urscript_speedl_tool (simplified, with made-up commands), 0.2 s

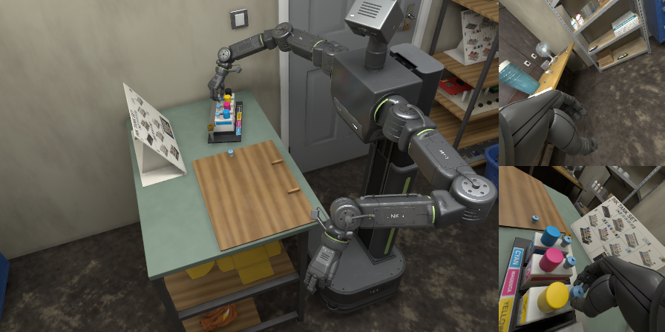R -219 1001 1538, 0 100 0, -67 0 -74, 14, tips 12 25 104, 21 51 105, 4 51 105, -9 36 47, -18 35 43. L 108 895 504, 0 100 0, 60 0 80, 39, tips 13 -13 105, 20 -65 106, 6 -65 105, -9 -34 56, -18 -33 50. Base. Camera 1127, -5 69 72, 100 7 0

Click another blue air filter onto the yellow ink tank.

right: speedl(in_tool([0.002, -0.002, 0.001, 0.00, 0.00, 0.00]), a=5)
right: rq_move(255)
right: set_thumb([-0.010, -0.077, 0.034])
right: set_index([0.007, 0.046, 0.019])
right: set_middle([-0.002, 0.033, 0.020])
right: set_ring([0.000, 0.000, 0.000])
right: set_little([0.000, 0.000, 0.000])
left: speedl(in_tool([-0.001, 0.002, -0.001, 0.00, 0.00, 0.00]), a=5)
left: rq_move(130)
left: set_thumb([0.000, 0.000, 0.000])
left: set_index([0.000, 0.000, 0.000])
left: set_middle([0.000, 0.000, 0.000])
left: set_ring([0.000, 0.000, 0.000])
left: set_little([0.000, 0.000, 0.000])
set_base([0.000, 0.000, 0.00])
